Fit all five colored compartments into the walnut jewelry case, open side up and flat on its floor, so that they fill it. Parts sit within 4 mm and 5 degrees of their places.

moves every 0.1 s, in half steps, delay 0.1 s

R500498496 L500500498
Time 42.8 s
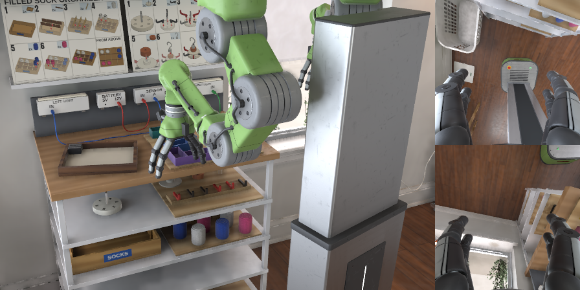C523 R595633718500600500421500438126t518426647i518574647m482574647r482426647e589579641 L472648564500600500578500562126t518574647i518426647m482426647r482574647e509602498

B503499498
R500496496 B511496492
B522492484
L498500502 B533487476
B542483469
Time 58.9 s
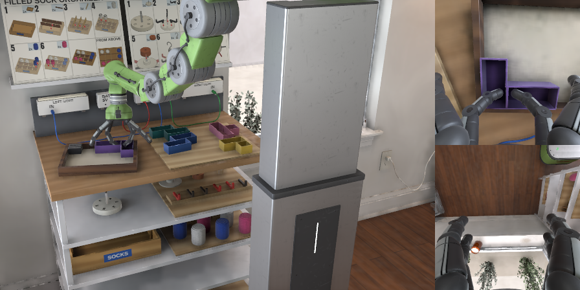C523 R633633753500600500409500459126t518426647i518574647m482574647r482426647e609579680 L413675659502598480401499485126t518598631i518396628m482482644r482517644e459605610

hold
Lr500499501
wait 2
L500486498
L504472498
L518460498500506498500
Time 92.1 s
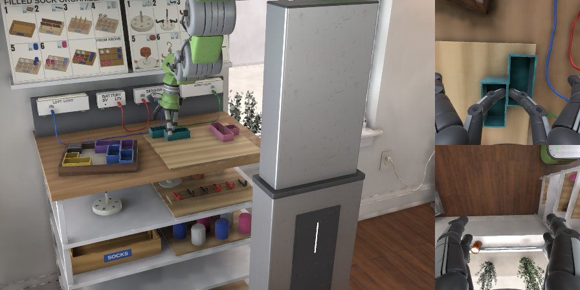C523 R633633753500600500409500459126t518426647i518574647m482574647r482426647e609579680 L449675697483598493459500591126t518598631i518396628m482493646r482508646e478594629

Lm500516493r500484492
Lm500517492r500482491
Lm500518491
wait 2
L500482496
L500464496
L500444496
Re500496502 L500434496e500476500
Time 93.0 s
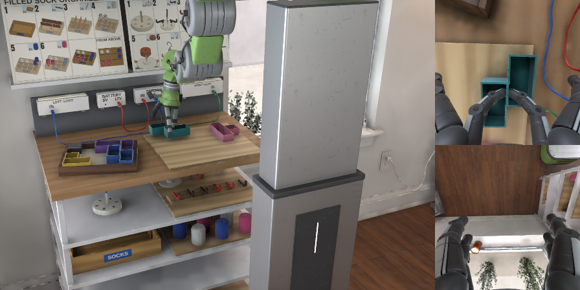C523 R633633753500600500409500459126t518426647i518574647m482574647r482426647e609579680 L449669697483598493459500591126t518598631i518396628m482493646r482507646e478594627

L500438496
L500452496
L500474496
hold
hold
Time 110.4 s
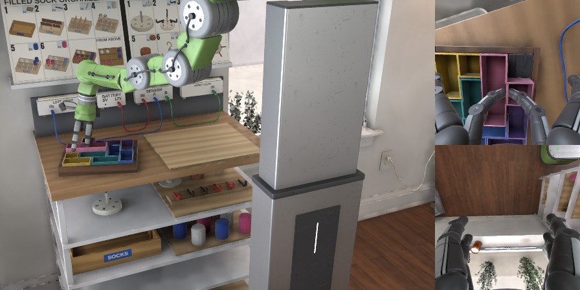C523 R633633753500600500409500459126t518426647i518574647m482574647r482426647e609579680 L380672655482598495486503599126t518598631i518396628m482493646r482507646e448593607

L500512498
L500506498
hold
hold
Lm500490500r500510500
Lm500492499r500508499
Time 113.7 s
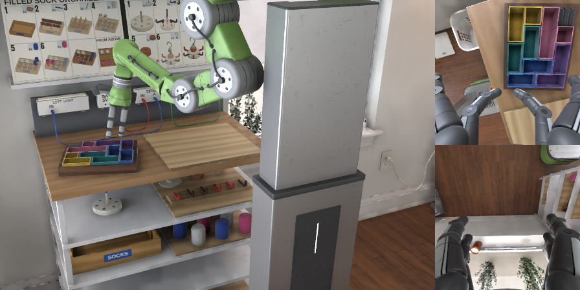C523 R633633753500600500409500459126t518426647i518574647m482574647r482426647e609580680 L418647625481598495487502599126t518598631i518396628m482482646r482518646e484600576

Le496498504
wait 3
L500500496
hold
hold
L498500496
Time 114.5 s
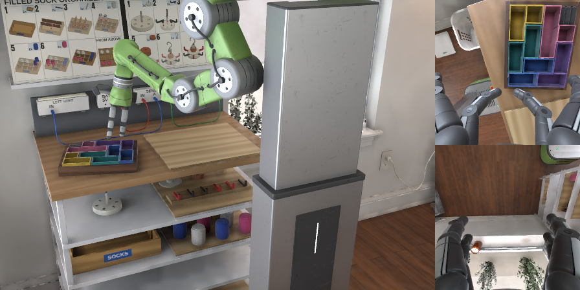C523 R633633753500600500409500459126t518426647i518574647m482574647r482426647e609579680 L418647625482598495486503599126t518598631i518396628m482482646r482518646e484599576

hold
hold
hold
hold
hold
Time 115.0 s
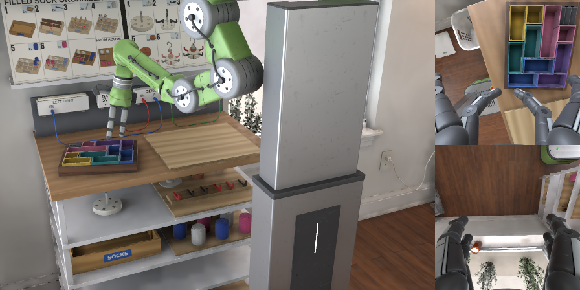C523 R633633753500600500409500459126t518426647i518574647m482574647r482426647e609579680 L418647625482598495487503599126t518598631i518396628m482482646r482518646e484599576

hold
hold
hold
hold
hold
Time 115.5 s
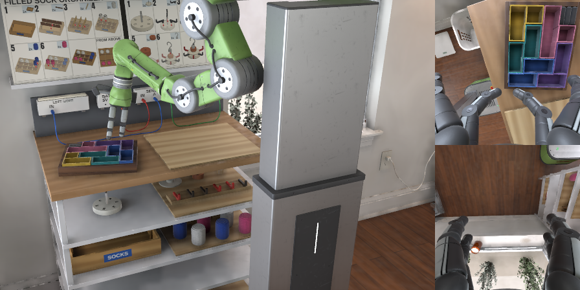C523 R633633753500600500409500459126t518426647i518574647m482574647r482426647e609579680 L418647625482598495487503599126t518598631i518396628m482482646r482518646e484599576

done
